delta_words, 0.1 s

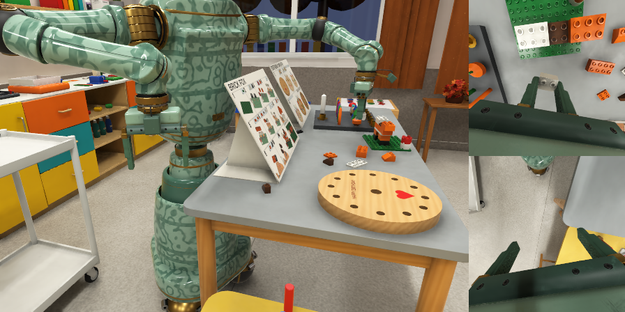R -175 259 659, 0 100 1, 99 0 12, 110. L 457 265 1123, 0 100 0, -50 0 -87, 30. Base. Camera 1110, -1 35 94, 100 1 0

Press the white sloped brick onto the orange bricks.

R right 0 L right 14 up 11 near 18 cw 15 close 10 B500500500
